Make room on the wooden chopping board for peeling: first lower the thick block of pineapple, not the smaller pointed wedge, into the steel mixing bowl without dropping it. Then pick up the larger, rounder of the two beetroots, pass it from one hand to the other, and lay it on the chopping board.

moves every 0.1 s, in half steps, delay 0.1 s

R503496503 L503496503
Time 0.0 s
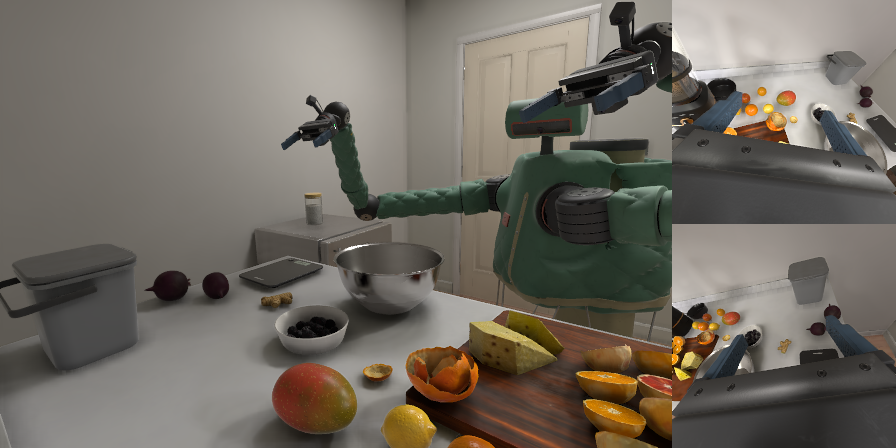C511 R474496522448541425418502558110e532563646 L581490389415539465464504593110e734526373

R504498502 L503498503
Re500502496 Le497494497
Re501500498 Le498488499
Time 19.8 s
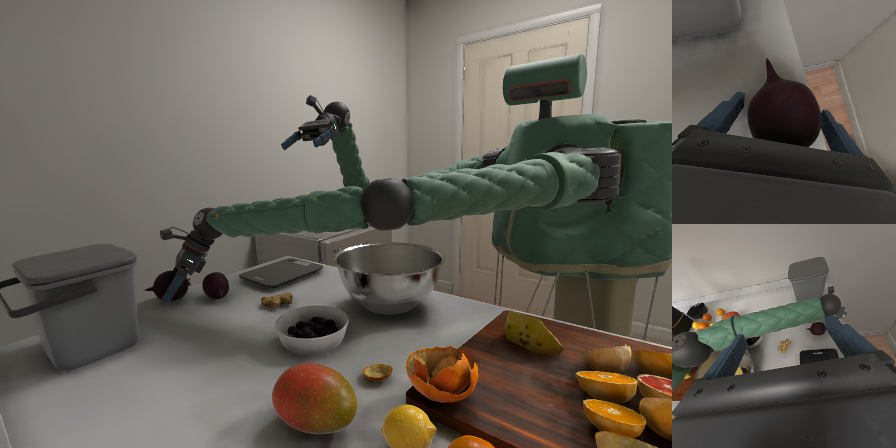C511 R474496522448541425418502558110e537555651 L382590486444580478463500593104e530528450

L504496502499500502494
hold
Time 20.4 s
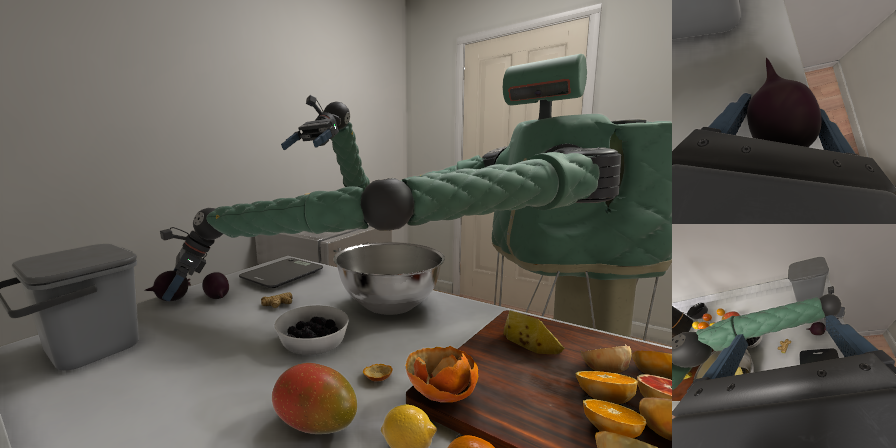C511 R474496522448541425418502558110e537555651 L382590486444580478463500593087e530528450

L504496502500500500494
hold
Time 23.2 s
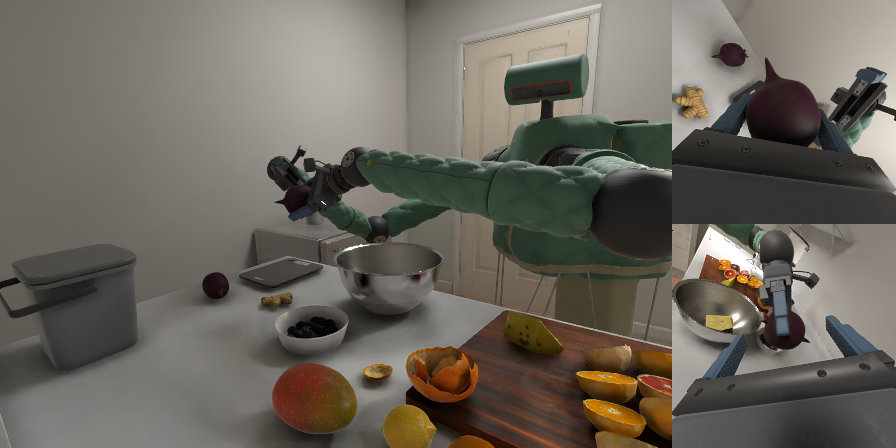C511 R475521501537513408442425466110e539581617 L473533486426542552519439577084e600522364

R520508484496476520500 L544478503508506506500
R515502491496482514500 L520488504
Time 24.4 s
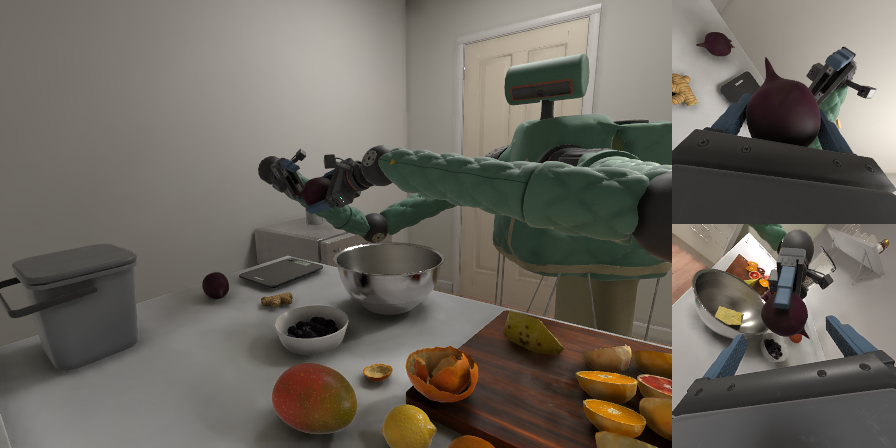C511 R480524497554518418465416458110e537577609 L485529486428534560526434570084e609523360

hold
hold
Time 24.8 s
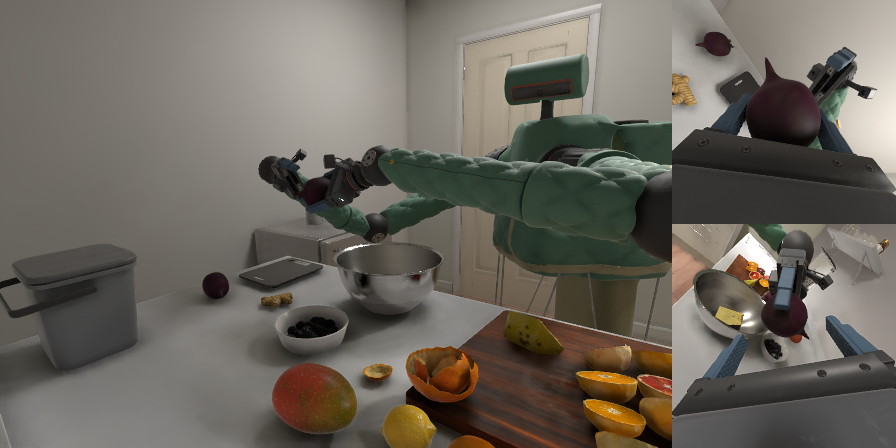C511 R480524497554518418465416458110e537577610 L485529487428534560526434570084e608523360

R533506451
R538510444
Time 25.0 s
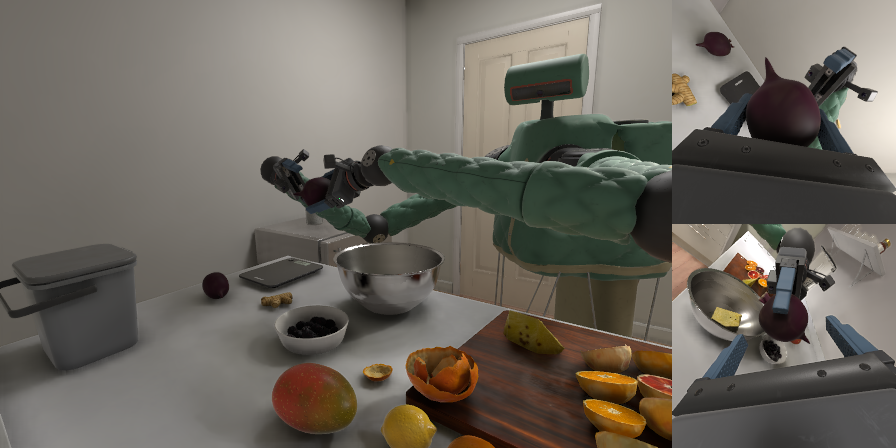C511 R483524493553518417465416459110e537578608 L485529487428534560526434570084e608523360

R538508446
R533506457
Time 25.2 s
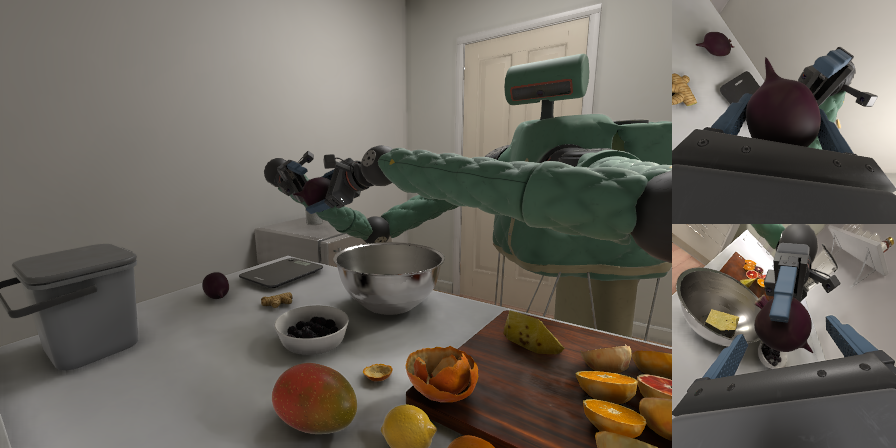C511 R486526487553518417465416459110e538579606 L485529487428534560526434570084e608523360

R528504464
R522504472
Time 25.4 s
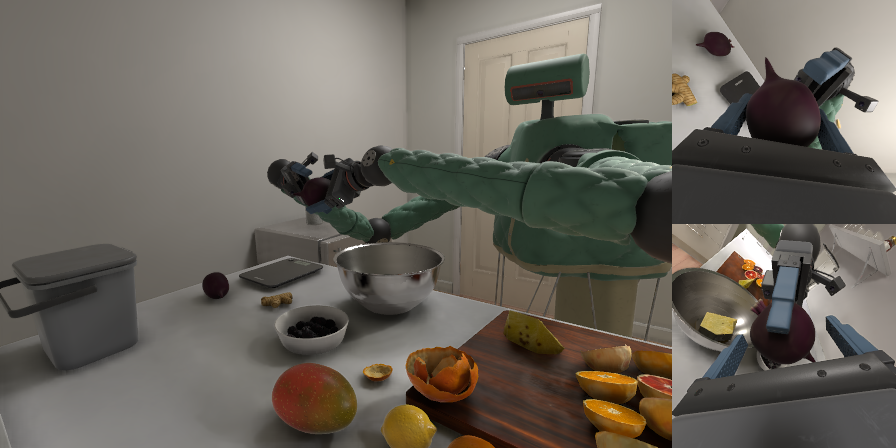C511 R489527482553518417465416459110e538581604 L485529487428534560526433570084e608523360

R514502486
hold
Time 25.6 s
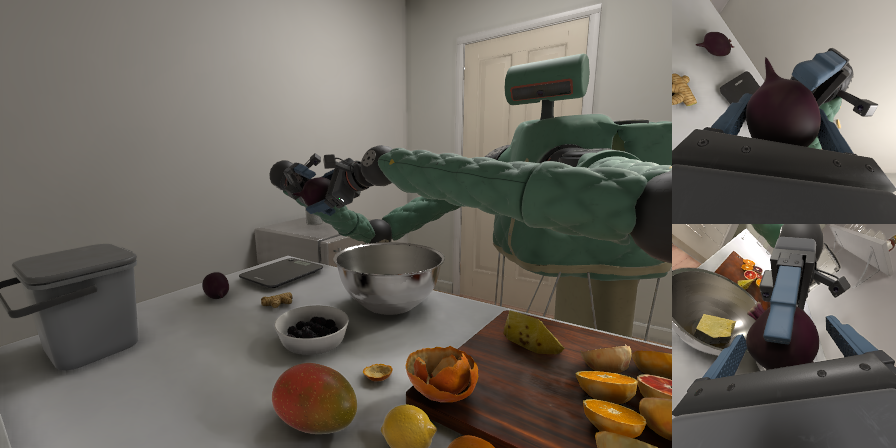C511 R491527479553518417465416459110e539582602 L485529487428534560526434570084e608523360

R503496503
hold
hold
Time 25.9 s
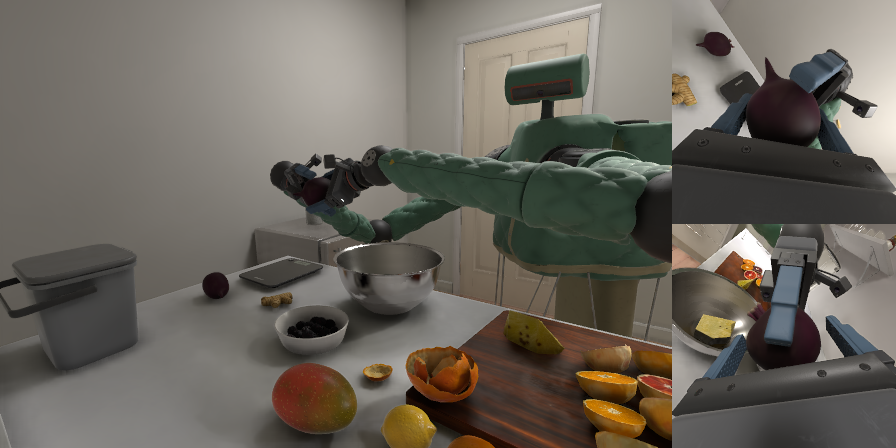C511 R491528479553518417465416459110e539582602 L485529487428534560526434570084e608523360

hold
R504496502
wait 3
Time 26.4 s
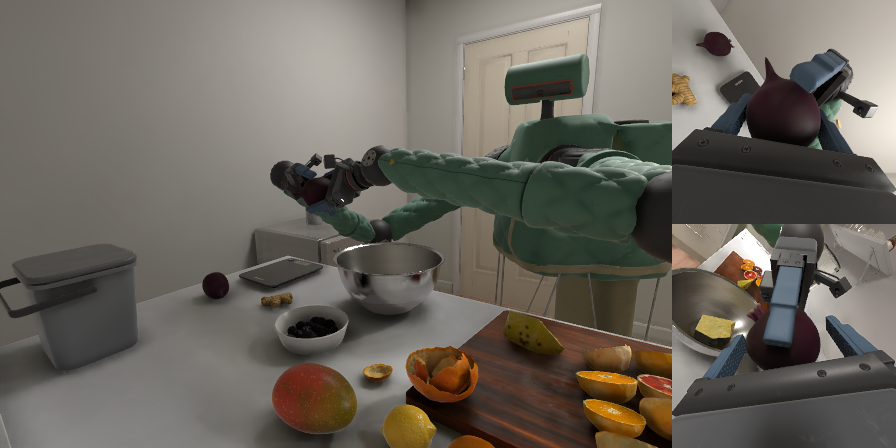C511 R492527479553518417465416459110e539582602 L485529487428534560526434570084e608523360

R502496501499500502494
hold
hold
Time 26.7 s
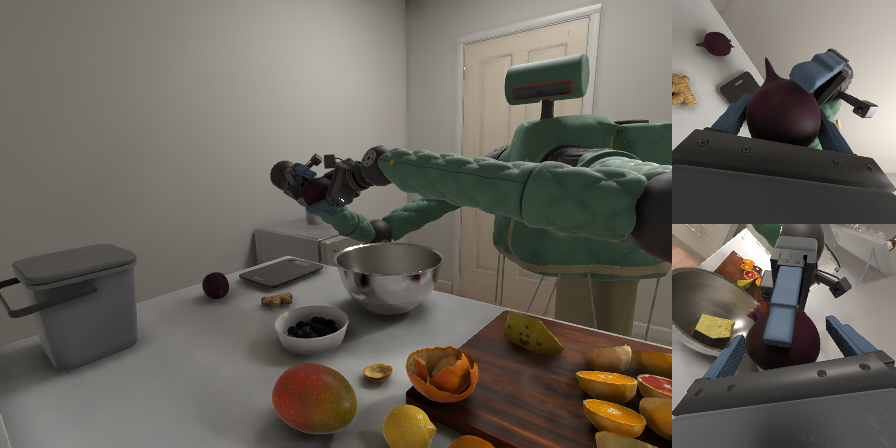C511 R491527479553518417465416459106e539582601 L485529487428534560526434570084e608523360

R503496503500500500494
hold
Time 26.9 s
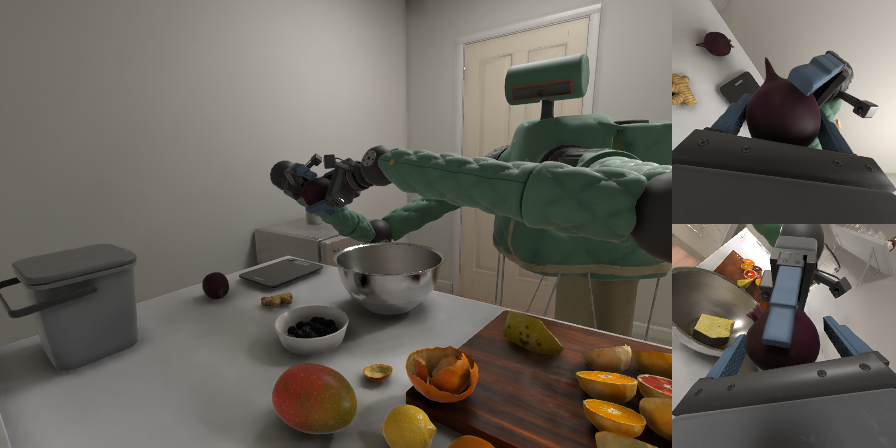C511 R491527479553519417465416459098e539582601 L485529487428534560526434570084e608523360

R503496503500500500494
hold
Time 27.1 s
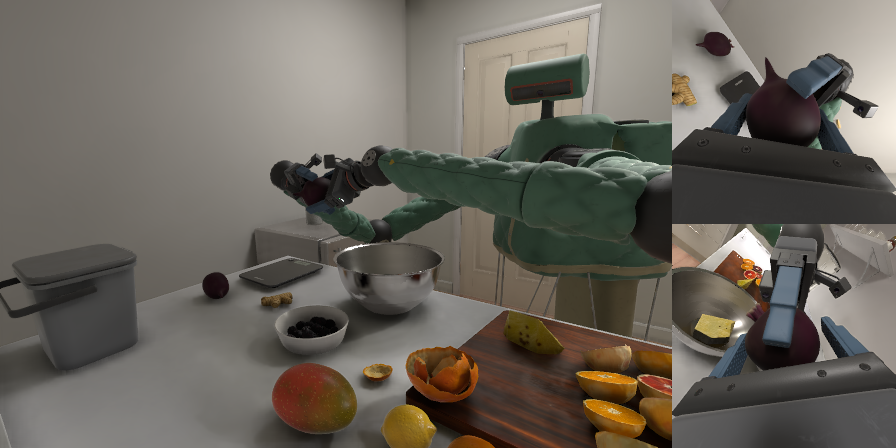C511 R491527479553519417465416459092e539582601 L485529487428534560526434570084e608523360

R503496503500500500494
hold
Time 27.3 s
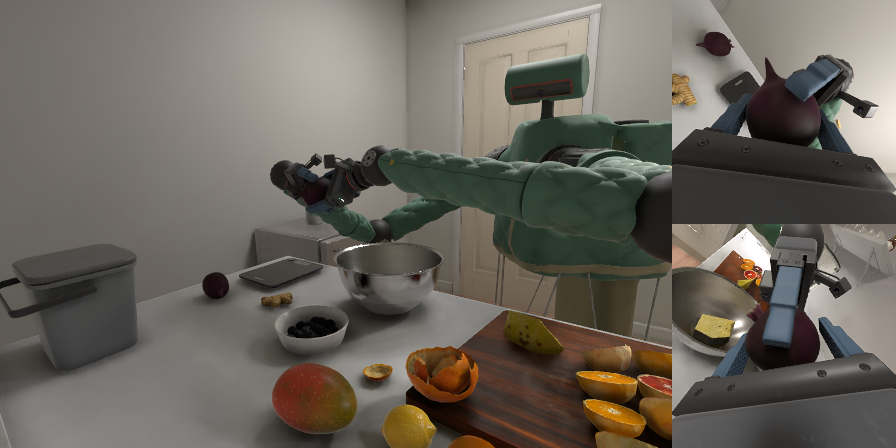C511 R492527479553519417465416459086e539582601 L485529487428534560526434570084e608523360

R503496503500500500494
hold
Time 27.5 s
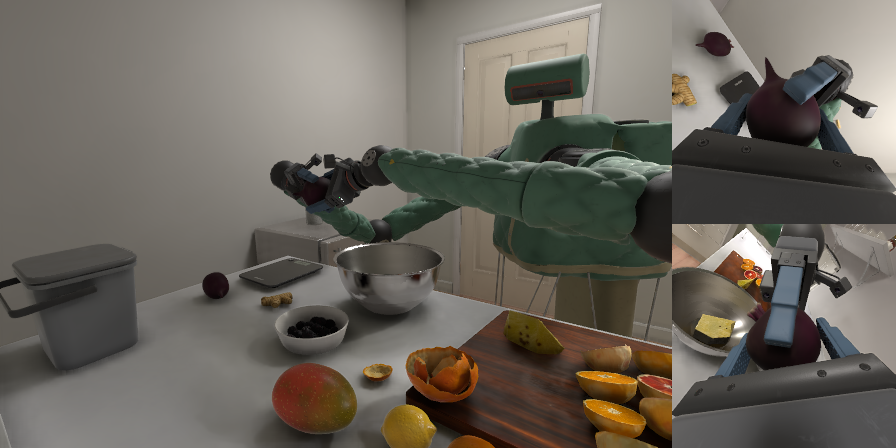C511 R492528479553519417465416459083e539582602 L485528486428534560526434570084e608523360

R502494501500500500494 L505498504
R502494501
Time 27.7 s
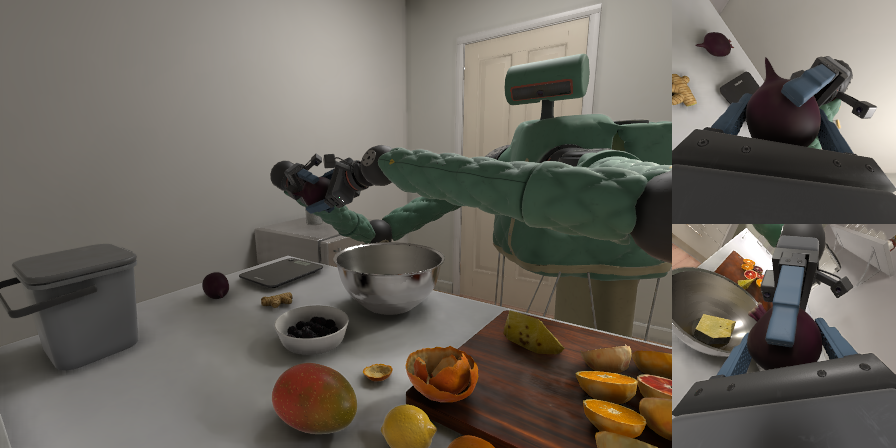C511 R492528479553519417465416458083e539582602 L485528487428534560526433570084e608523360

R502494501500500500494
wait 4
L504498506500502500520
hold
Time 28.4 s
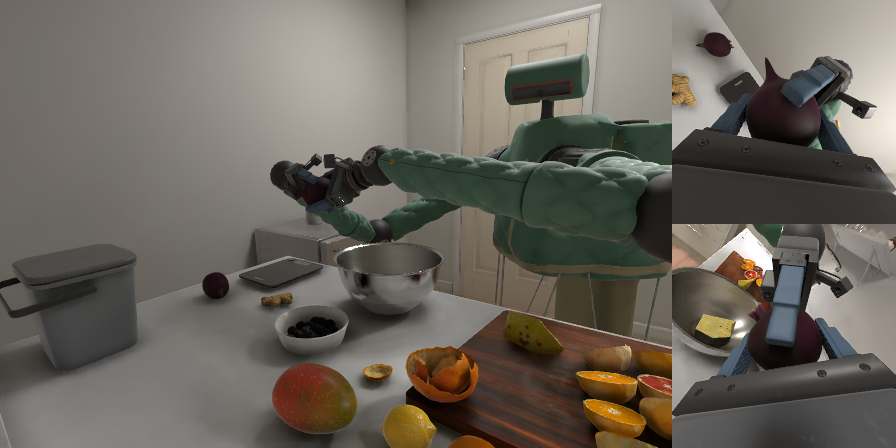C511 R492528479553519418465416458083e539582602 L485528486427534560526433570084e608523360

hold
hold
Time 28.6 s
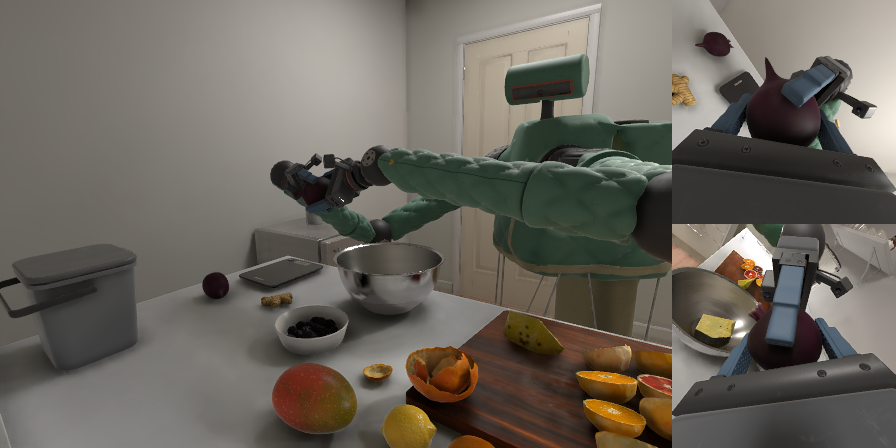C511 R492528479553519417465416458083e539582602 L485528486428534560527433570084e608523360

hold
hold
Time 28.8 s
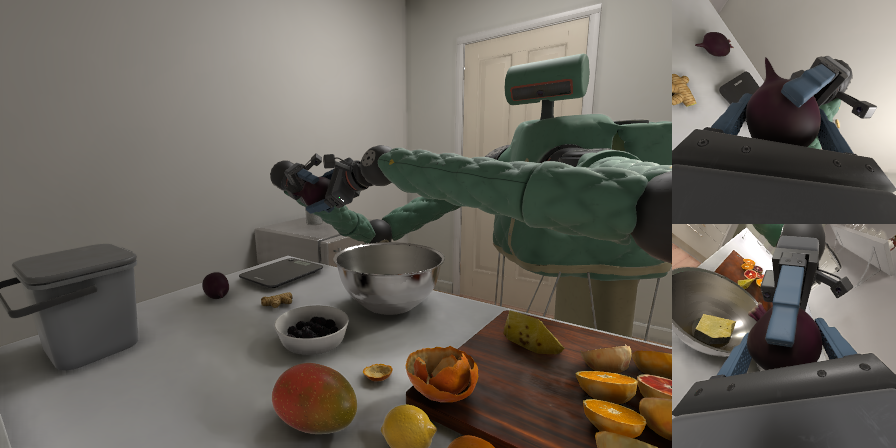C511 R492528479553519417465416458083e539582602 L485528487428534560527433570089e608523360

hold
L504498502
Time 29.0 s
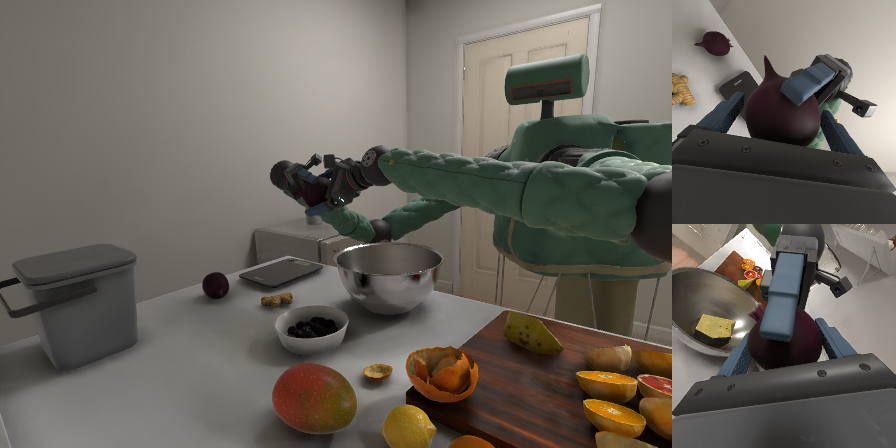C511 R492528479553519418465416458083e539582601 L485529487428534560527433570104e608523360

hold
hold
L510494498
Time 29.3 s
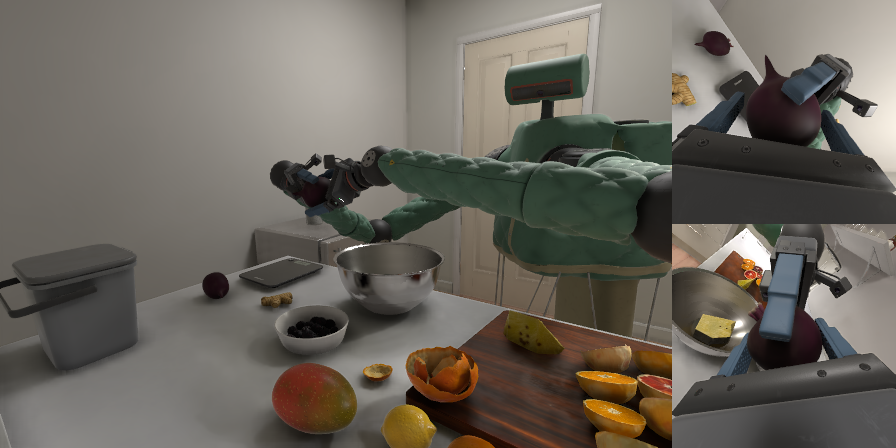C511 R492528479553519418465416458083e539582601 L485529487428534560527433570104e608523360

L522488488
R496494514 L540478471
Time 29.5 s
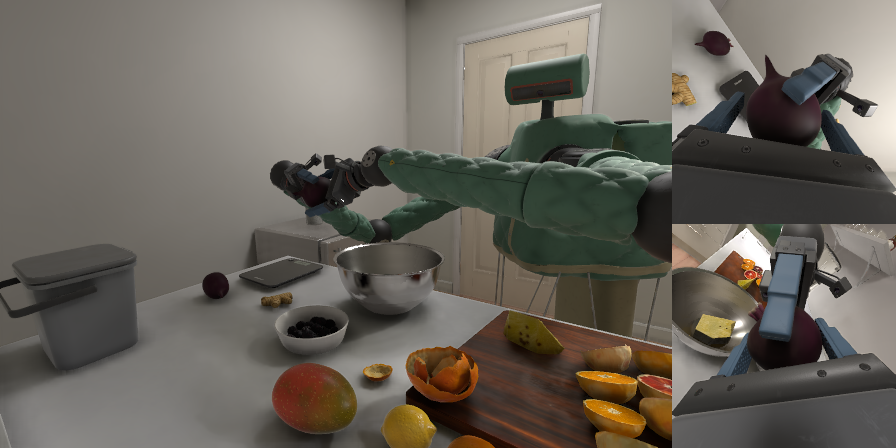C511 R491528479553519418465416458083e539582601 L485529486428534560527433570104e609523360

R487488531 L554468458
R499490534503506497500 L559458447
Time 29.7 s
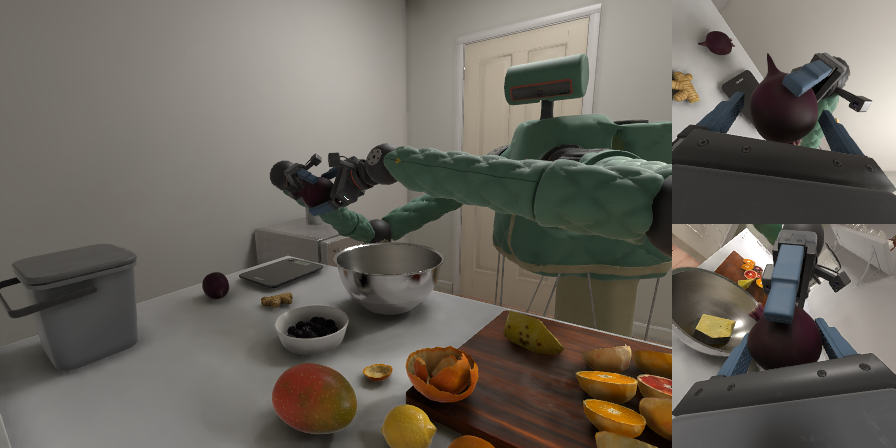C511 R491528479553519418465416458083e539581602 L489527483428534560527433570104e613522358

R532498516508514490500 L556450439
R570510488512522486500e522544524 L545444439
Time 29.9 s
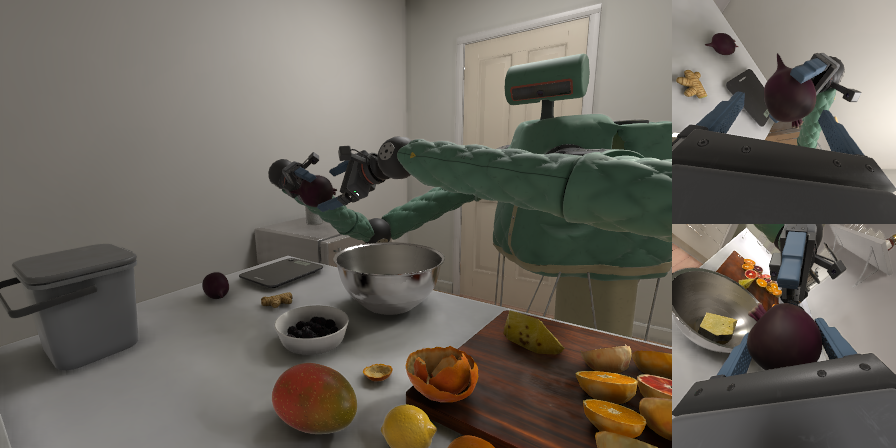C511 R490527482553519417465416458083e539581605 L493524479428534560527433570104e622521355

R589516468513526484500 L534444440
R600520457514526482500 L524450447
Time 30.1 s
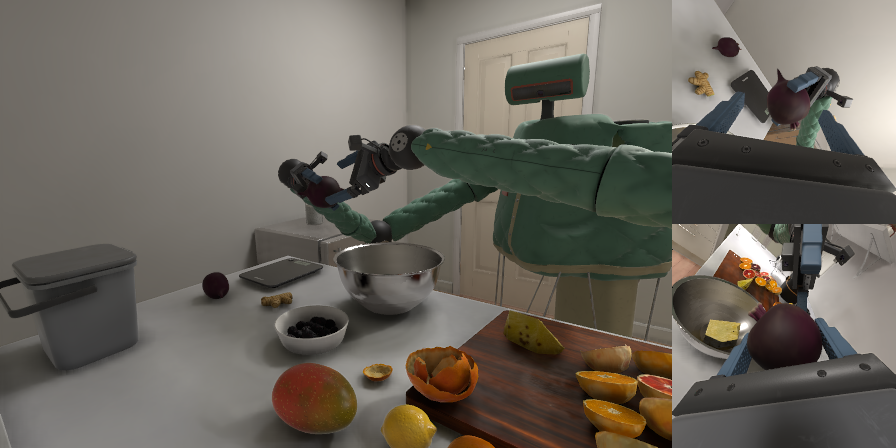C511 R496528482547521414457421457083e541585609 L499518471428534560527433570104e630520353

R598518457514524482500 L516462461
R599522455516526483500 L509474478
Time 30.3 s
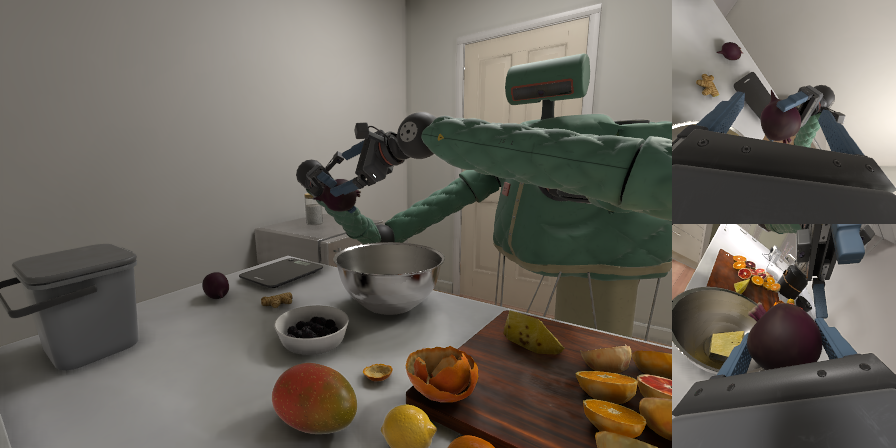C511 R506530477540522411448426458083e543590611 L502513465428534560527433570104e636520352

R599520455516526483500 L505488493
R600520453514526482500e507512499
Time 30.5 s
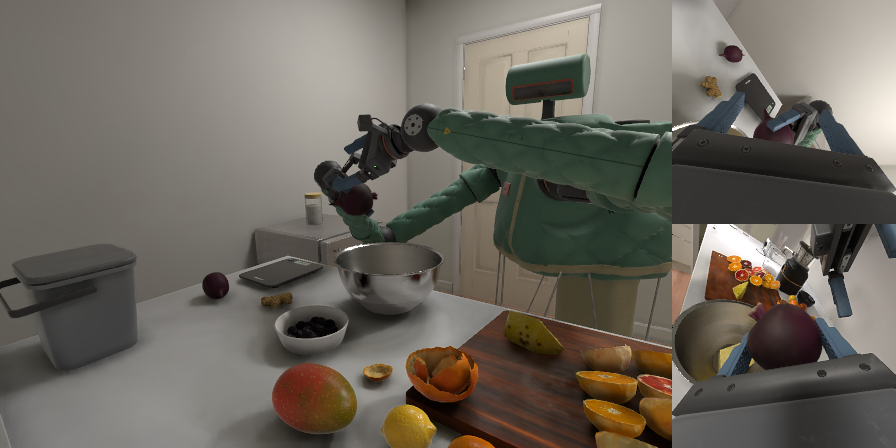C511 R514532474535524410442430459083e545592614 L503511462428534560527433569104e638520352

R601522451514526482500e505510487
R600522447516526483500e502506475
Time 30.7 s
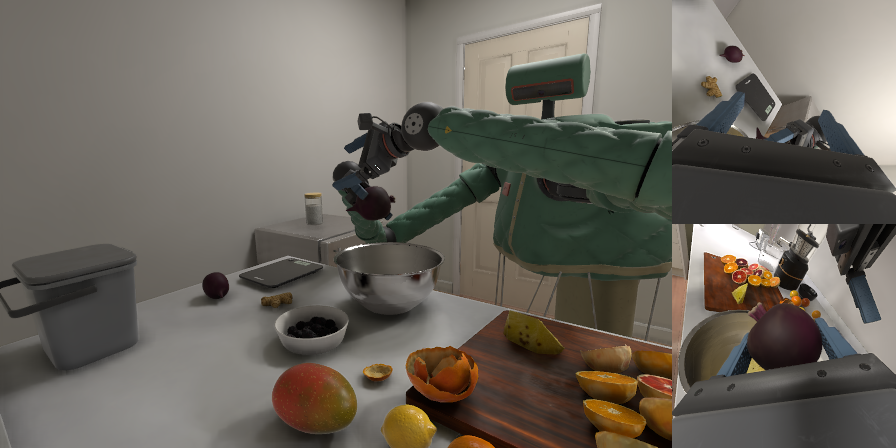C511 R526535468526528408432438462083e545593615 L503510462428534561527433569104e638520352

R596522447516526483500e500502463
R596522442517526481500e500504448
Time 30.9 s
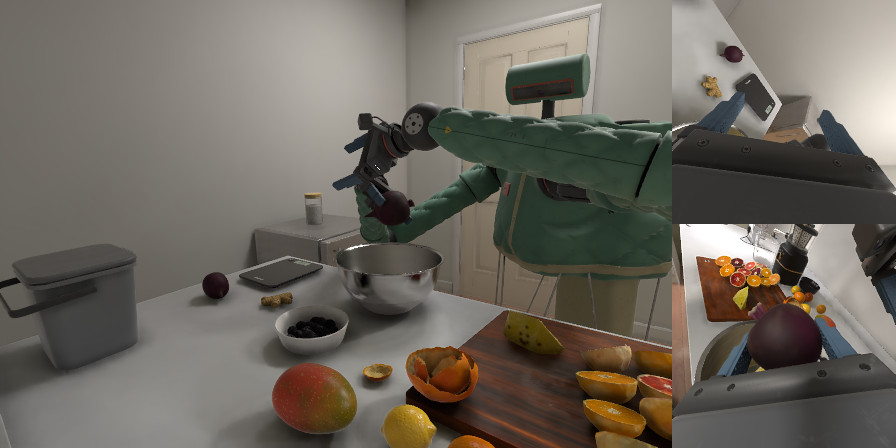C511 R536538462519532407425444465083e545594613 L503510462428534560527433569104e638520352

R594522440515526480500e504508432
R588522439516526483500e507508421
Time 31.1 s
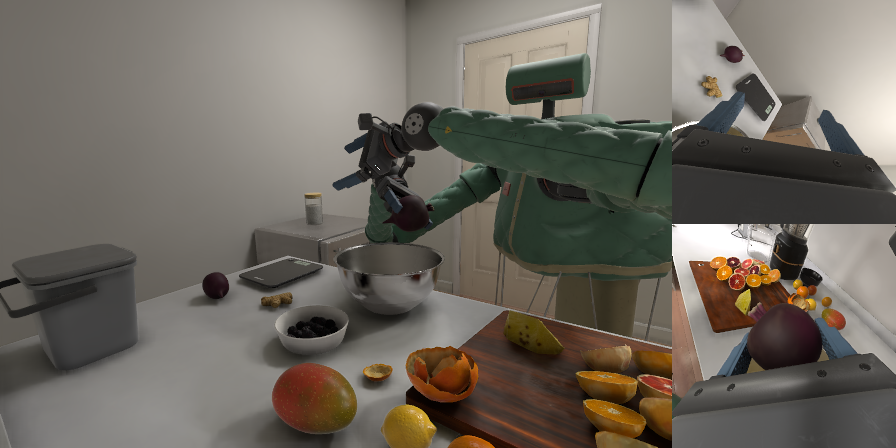C511 R543540457514535407420449468083e546594608 L503510462428534560527433569104e638520352

R590522436516526483500
R587522437516526483500
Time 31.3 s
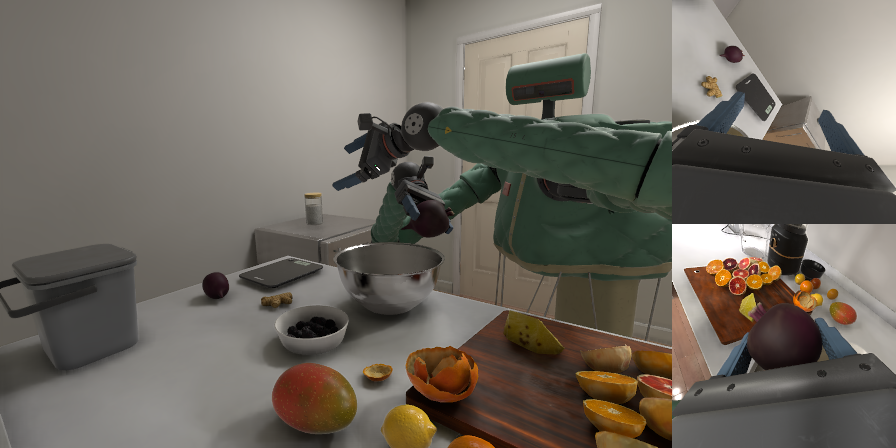C511 R554544449507541409413458475083e546595601 L503510462428534560527433569104e638520352

R589522433514526482500 L503496503
R587522432514526482500
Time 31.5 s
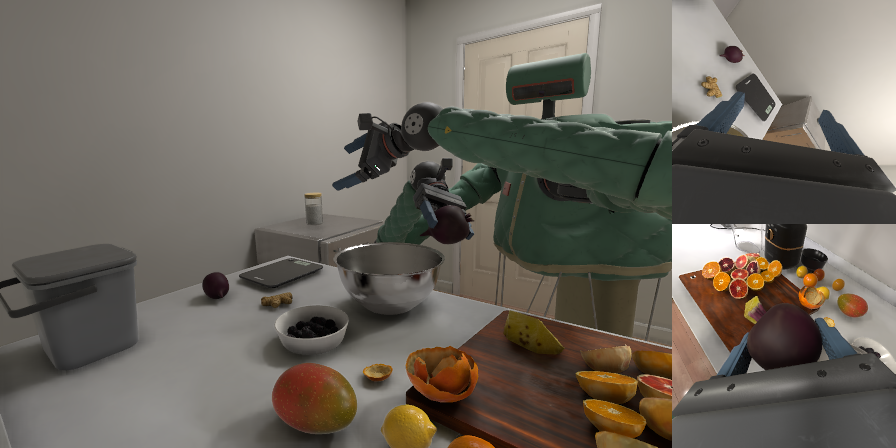C511 R563546442501545411408465481083e548596591 L503510462428534560527433569104e638520352

R585522431516526483500
R585528431517526481500e518482395
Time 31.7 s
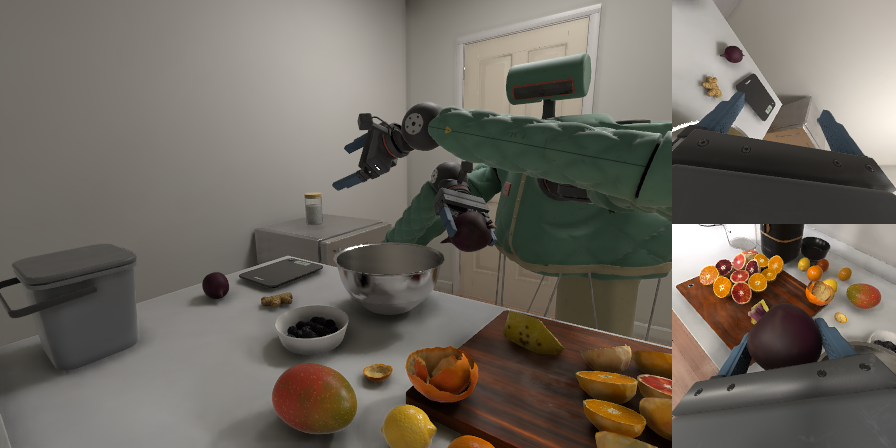C511 R569549437497549413406470486083e550596581 L503510462428534560527433569104e638520352

R580540434516526483500e493446419
R562560444515524485500e486446446
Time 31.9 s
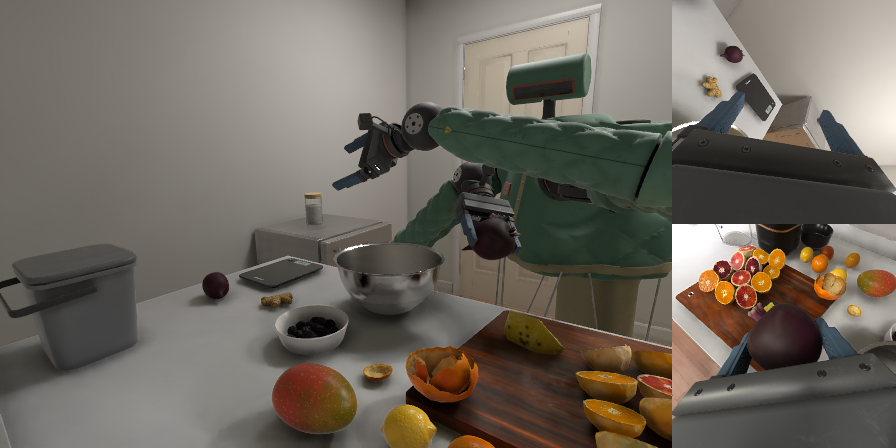C511 R580552428492555417402479496083e552595569 L503510462428534560527433569104e638520352

R542582457512520486500e506486464
R520592472509516489500e525530482
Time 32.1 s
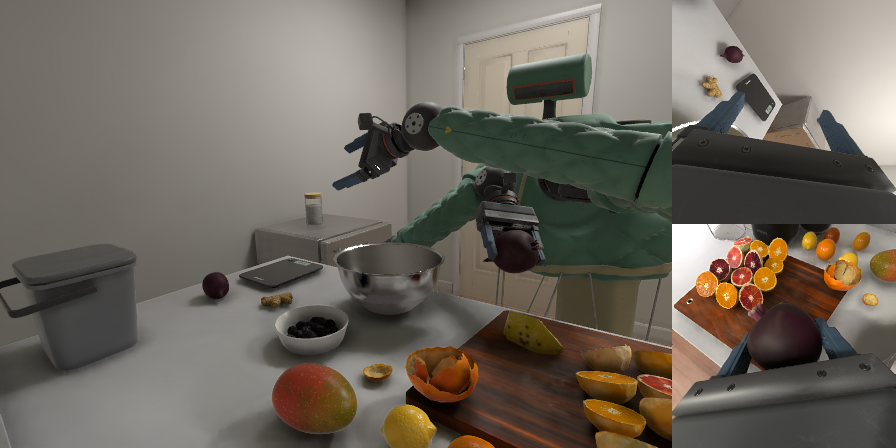C511 R587558421487560421401484504083e551589563 L503510461428534560527433569104e637520352

R507590483506512492500
R501570492504508495500
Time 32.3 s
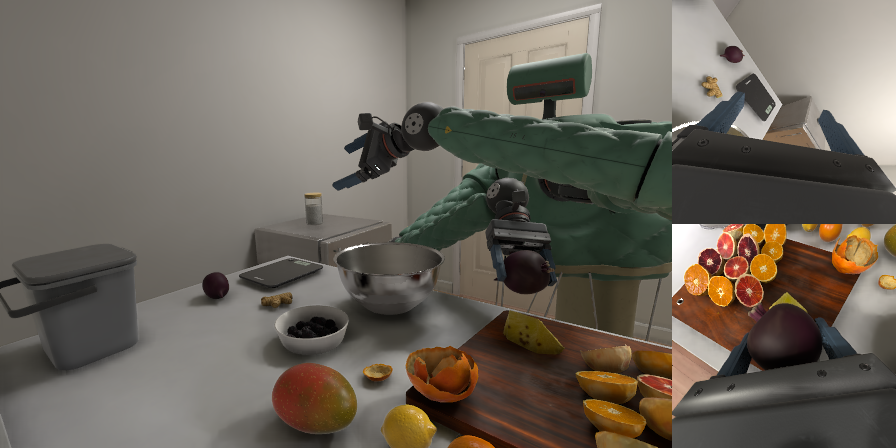C511 R589569417486564424401488509083e553592561 L503510462428534560527433570104e637520352

R501548498
R502530501
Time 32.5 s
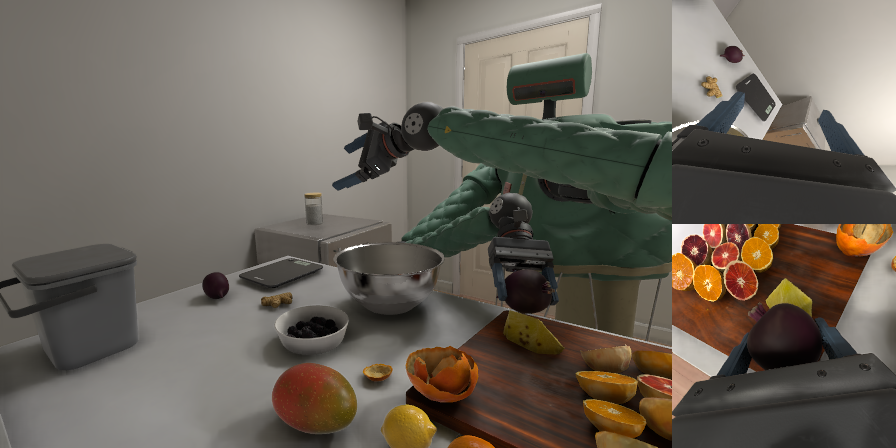C511 R589577416485565426401490512083e555595562 L503510462428534560527433570104e637520352

R503522503500500500500
R503514503
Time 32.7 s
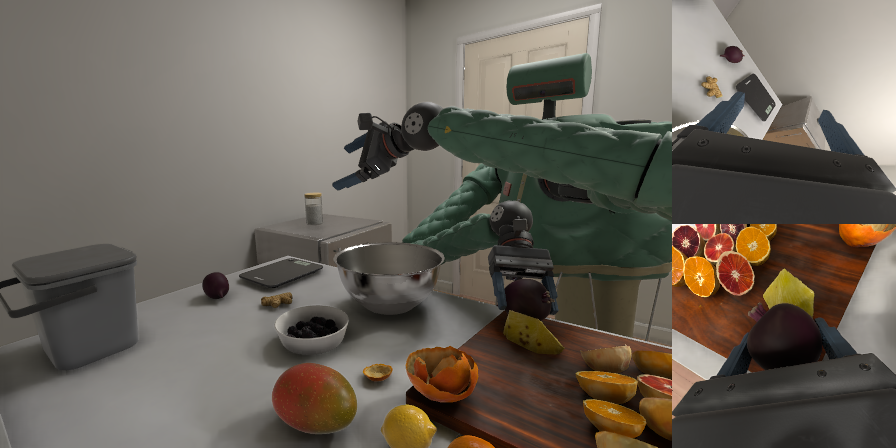C511 R589580416484566426401490513083e556597563 L503510462428534560527433570104e637520352

R501504503
hold
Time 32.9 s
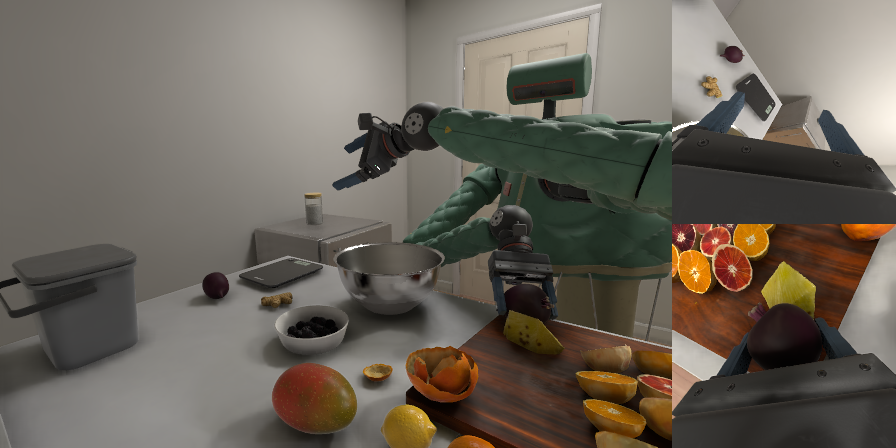C511 R589583416484566426401491513083e557598563 L503510462428534560527433570104e637520352

hold
hold
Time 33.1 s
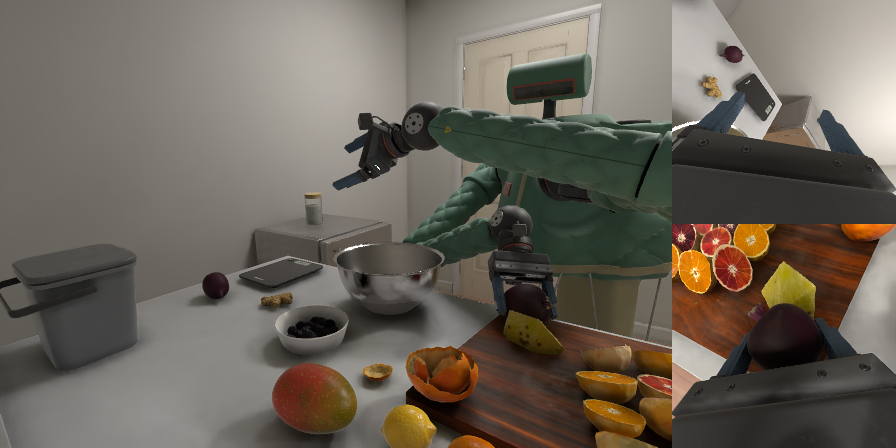C511 R589583416484565426401491513083e557598563 L503510462428534560527433570104e637520352

R502502501500500500518
hold
hold
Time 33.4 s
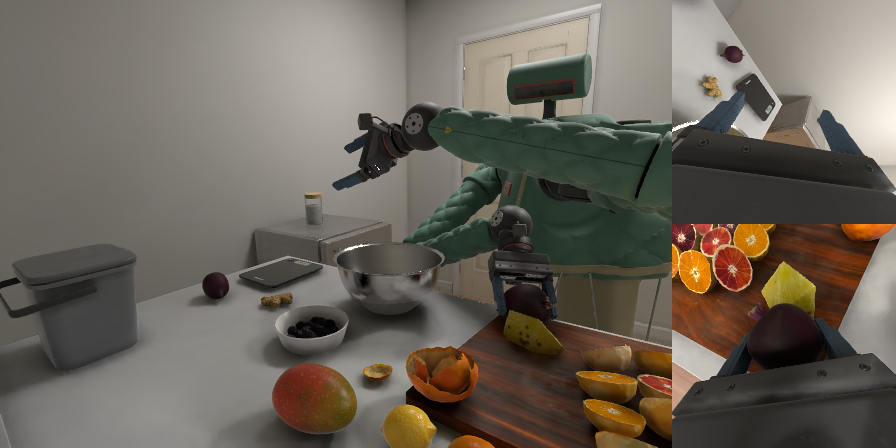C511 R589583416484565426401491513083e557598563 L503510462428534560527433569104e637520352

hold
hold
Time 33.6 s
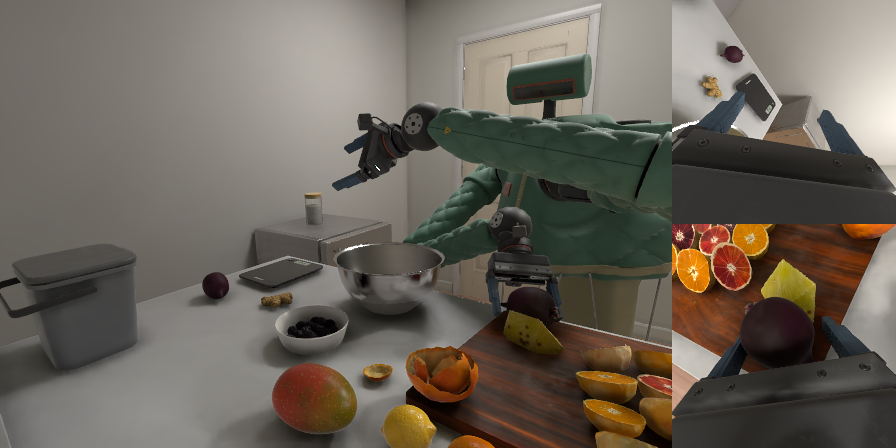C511 R589583416484565426401491513101e557598564 L503510462428534560527433569104e637520352

hold
hold
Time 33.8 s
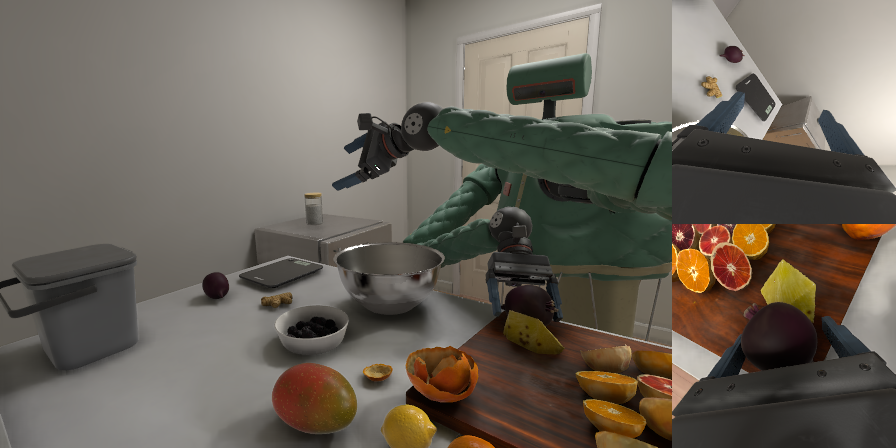C511 R589583416484565426401491513101e557598564 L503510462428534560527433569104e637520352

hold
hold
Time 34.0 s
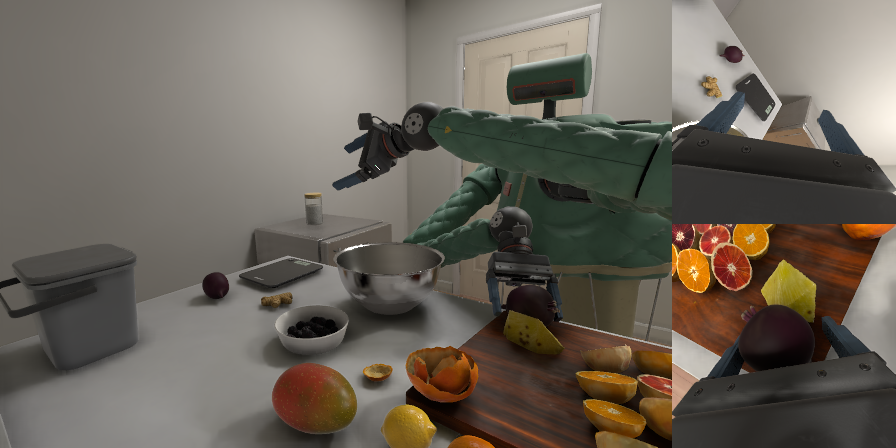C511 R589583416484565426401491513101e557598563 L503510462428534560527433570104e637520352

R504490506500500500509
R505484509
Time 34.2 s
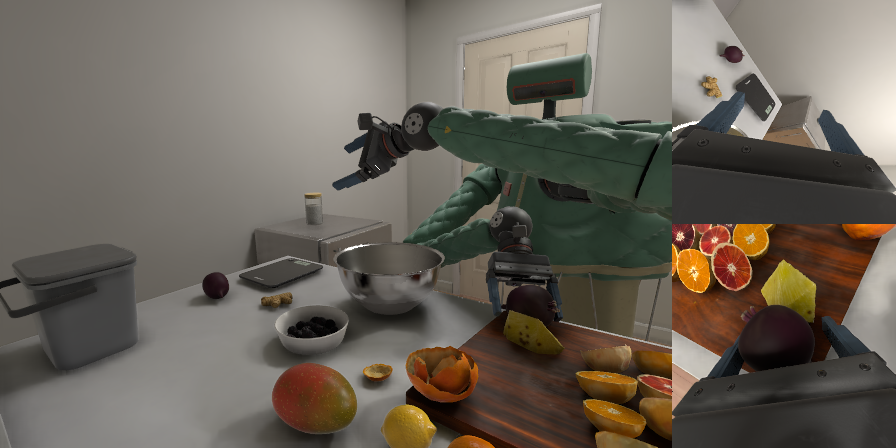C511 R589583416484565426401491513101e557598563 L503510462428534560527433570104e637520352

R507480509
R508482508
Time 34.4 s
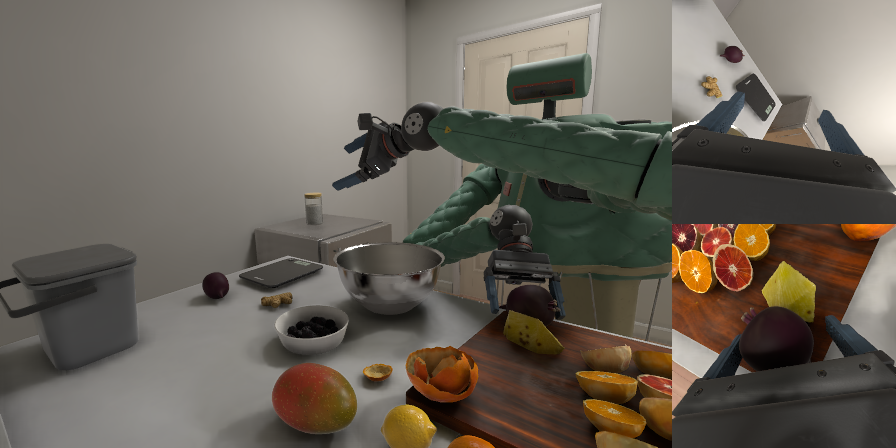C511 R589582416484565426401491513110e556598564 L503510462428534560527433569104e637520352

R507488505
hold
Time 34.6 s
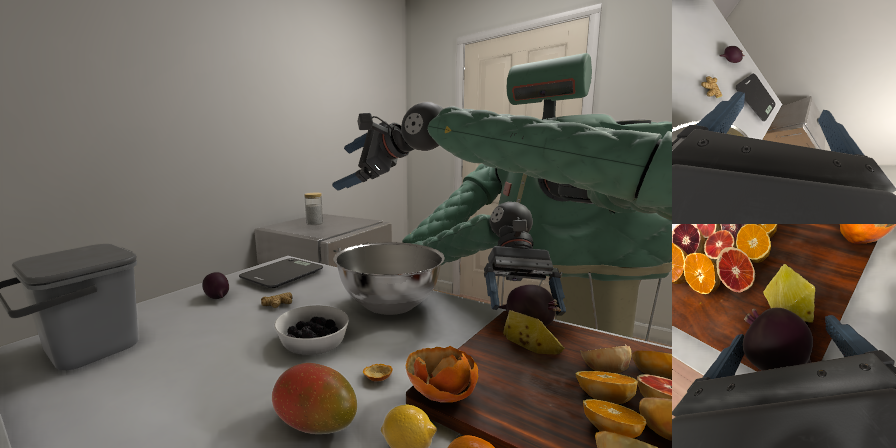C511 R590580417484565426401491513110e556597563 L503510462428534560527433570104e637520352

hold
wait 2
R505478513
